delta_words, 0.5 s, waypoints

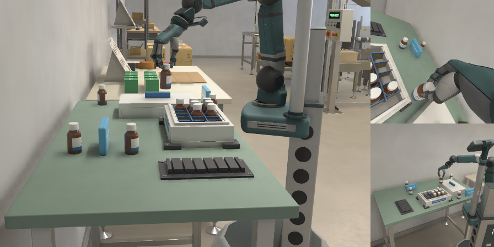R -63 180 1471, 0 100 1, -84 0 -54, 21, tips 15 28 125, 21 64 126, 4 63 125. Base. Camera 393, 0 26 97, 100 -2 0

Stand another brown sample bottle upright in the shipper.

R right 55 down 27 near 98 ccw 12 tipright 1 close 15t501513497i499491497m500497499 B500500500
